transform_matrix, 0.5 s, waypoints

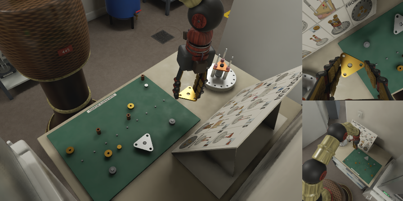R 675 187 120, 0 0 -100, -49 -87 0, 58. Base. Camera 935 -236 666, -45 44 -78, 68 73 2
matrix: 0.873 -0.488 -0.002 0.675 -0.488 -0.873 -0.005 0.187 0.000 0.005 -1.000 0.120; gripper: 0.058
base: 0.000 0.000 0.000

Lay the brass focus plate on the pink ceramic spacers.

matrix: 0.882 -0.472 -0.008 0.658 -0.472 -0.882 -0.006 0.380 -0.004 0.009 -1.000 0.177; gripper: 0.049
